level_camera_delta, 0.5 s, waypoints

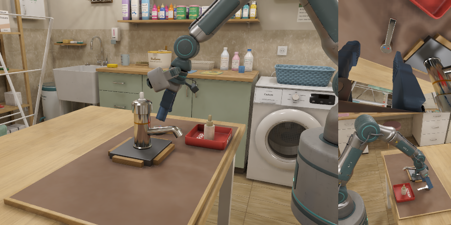R -23 266 917, -32 94 5, -19 -1 -98, 76. Camera 354, 0 26 96, 100 -1 0

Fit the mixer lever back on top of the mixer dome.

R495516503501501501500
